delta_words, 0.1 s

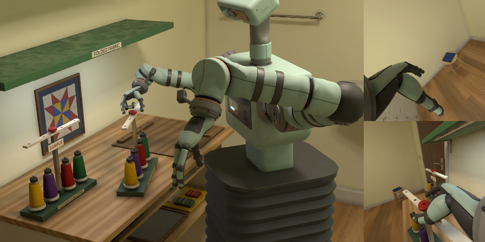R -193 665 1945, 29 57 -77, -93 -2 -37, 32, tips 12 15 105, 11 84 103, 5 36 62. L 0 478 1003, 0 100 0, 46 0 89, 81, tips 13 10 103, 18 -89 104, 3 -90 105. Base. Camera 948, -1 34 94, 100 3 0

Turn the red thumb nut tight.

R left 3 down 3 away 1 tipright 1 close 6t500500500i499486502m500501501 L left 3 away 2 tipaway 0 B500500500
